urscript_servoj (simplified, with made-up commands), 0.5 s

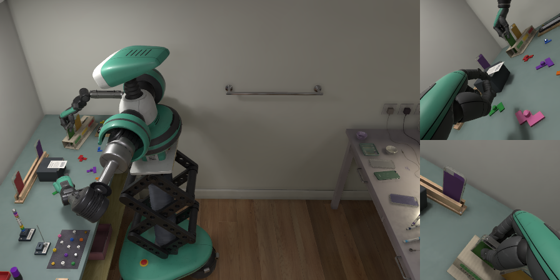R joints 13 50 -11 113 47 -63 26, 504 -266 106, 2 20 -98, 100 6 3, 0, tips 16 38 125, 22 51 126, 4 49 125, -13 47 122, -29 50 109. L joints 61 83 -100 125 48 9 7, 369 144 74, 29 -41 -87, -50 71 -50, 0, tips 33 -78 94, 29 -110 121, 5 -40 64, -10 -37 58, -22 -37 54. Torso joints 255. Base. Camera -348 1343 1322, 4 -79 -61, -100 -5 0
right: servoj([0.2309, 0.8668, -0.1914, 1.9670, 0.8150, -1.1010, 0.4516])
right: rq_move(255)
right: set_thumb([0.016, 0.038, 0.125])
right: set_index([0.022, 0.051, 0.126])
right: set_middle([0.004, 0.049, 0.125])
right: set_ring([-0.013, 0.047, 0.122])
right: set_little([-0.029, 0.050, 0.109])
left: servoj([1.0678, 1.4418, -1.7520, 2.1896, 0.8429, 0.1618, 0.1232])
left: rq_move(255)
left: set_thumb([0.033, -0.078, 0.094])
left: set_index([0.029, -0.110, 0.121])
left: set_middle([0.005, -0.040, 0.064])
left: set_ring([-0.010, -0.037, 0.058])
left: set_little([-0.022, -0.037, 0.054])
set_torso([0.255])
set_base([0.000, 0.000, 0.0000])

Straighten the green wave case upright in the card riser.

right: servoj([0.2311, 0.8664, -0.1921, 1.9659, 0.8141, -1.1000, 0.4511])
right: rq_move(228)
right: set_thumb([0.016, 0.032, 0.125])
right: set_index([0.021, 0.061, 0.126])
right: set_middle([0.004, 0.058, 0.124])
right: set_ring([-0.013, 0.056, 0.122])
right: set_little([-0.030, 0.058, 0.109])
left: set_thumb([0.033, -0.078, 0.095])
left: set_index([0.029, -0.109, 0.122])
left: set_little([-0.022, -0.037, 0.055])
set_base([0.000, 0.000, 0.0001])
